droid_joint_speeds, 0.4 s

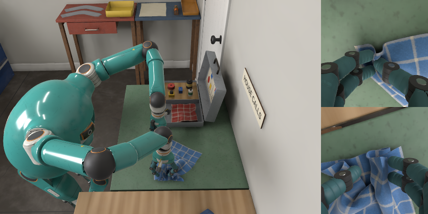R joints 136 56 -109 100 -71 67 68, 522 -112 28, 0 -1 -100, -100 6 0, 34, tips 0 -26 145, 12 25 147, -12 25 147. L joints 128 60 -98 114 -80 71 42, 460 106 18, 0 -1 -100, 82 -57 0, 0, tips 0 8 146, 12 -9 147, -12 -6 147. Torso joints 355. Base. Camera 649 -796 1014, -14 74 -66, 98 17 -2

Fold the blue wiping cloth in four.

[0.18, 0.11, 0.01, 0.11, 0.12, 0.09, -0.03, 0.71, 0.000, 0.000, 0.000, 0.000, 0.000, 0.000, 0.000, 0.000, 0.000, 0.03, -0.01, -0.04, 0.00, 0.02, -0.03, 0.00, 1.00, 0.000, 0.000, 0.000, 0.000, 0.000, 0.000, 0.000, 0.000, 0.000, 0.000, 0.000, 0.000, 0.000]
